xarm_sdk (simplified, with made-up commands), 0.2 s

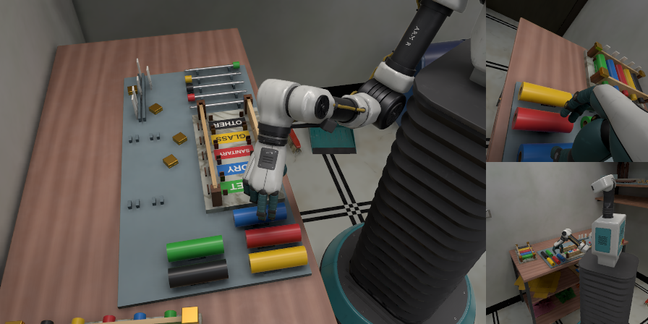R 511 -182 928, -2 0 -100, 83 55 -1, 43, tips 14 18 124, 24 76 126, 6 76 126, -10 41 66, -22 39 60. Base. Camera 891 186 1621, -43 -53 -73, -76 64 -1
arm.set_servo_cartesian([510.8, -182.3, 927.9, -179.2, -0.6, 123.6])
arm.set_gripper_position(381)
arm.move_thumb(14.5, 17.8, 124.5)
arm.move_index(23.5, 75.8, 125.9)
arm.move_middle(5.9, 75.8, 125.7)
arm.move_ring(-9.6, 40.5, 65.6)
arm.move_little(-21.6, 38.8, 59.6)
base.move(0.0, 0.0, 0.0)

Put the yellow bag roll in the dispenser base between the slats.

arm.set_servo_cartesian([543.3, -136.3, 925.1, -177.4, -0.2, 139.1])
arm.set_gripper_position(380)
arm.move_thumb(14.6, 17.8, 124.5)
arm.move_index(23.5, 75.9, 125.9)
arm.move_middle(5.8, 75.9, 125.7)
arm.move_ring(-9.7, 40.5, 65.7)
arm.move_little(-21.3, 38.9, 59.1)
base.move(-0.2, 0.1, 0.0)
